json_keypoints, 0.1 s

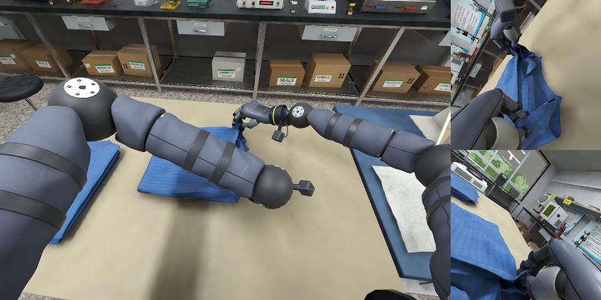R 648 -120 70, 30 40 -87, 52 69 50, 0, tips 16 53 119, 23 58 126, 5 55 125, -12 50 122, -27 52 110. L 404 -64 69, 4 31 -95, -100 2 -3, 0, tips 11 -51 119, 21 -56 125, 2 -64 127, -13 -54 122, -28 -55 109. Base. Head -7 49. Camera 128 -10 546, 66 -8 -75, -12 -99 0
{"right": {"points": [611.9, -168.2, 174.0, 642.8, -126.9, 65.2, 653.3, -113.2, 75.2], "thumb": [16.2, 53.5, 118.8], "index": [23.3, 58.0, 126.2], "middle": [4.9, 54.7, 124.9], "ring": [-12.4, 50.2, 121.8], "little": [-27.2, 51.5, 109.5]}, "left": {"points": [398.9, -100.2, 182.8, 393.8, -63.3, 68.3, 413.8, -63.8, 69.0], "thumb": [10.8, -51.0, 119.2], "index": [21.2, -56.2, 124.7], "middle": [2.2, -63.8, 127.2], "ring": [-12.8, -53.6, 122.2], "little": [-27.8, -54.6, 109.0]}, "base": [0.0, 0.0, 0.000], "head": [-0.121, 0.850]}

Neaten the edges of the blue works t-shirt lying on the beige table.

{"right": {"points": [612.4, -167.5, 172.3, 643.1, -126.1, 63.5, 653.5, -112.3, 73.5], "thumb": [19.9, 77.1, 103.4], "index": [19.1, 32.4, 114.0], "middle": [4.9, 44.9, 119.2], "ring": [-12.4, 50.5, 121.8], "little": [-27.0, 51.5, 109.5]}, "left": {"points": [399.4, -98.9, 181.2, 393.9, -62.8, 66.5, 414.3, -62.6, 67.4], "thumb": [20.0, -77.4, 102.4], "index": [19.7, -35.2, 114.6], "middle": [4.3, -47.3, 119.6], "ring": [-12.5, -53.5, 121.3], "little": [-27.7, -54.6, 109.0]}, "head": [-0.119, 0.850]}
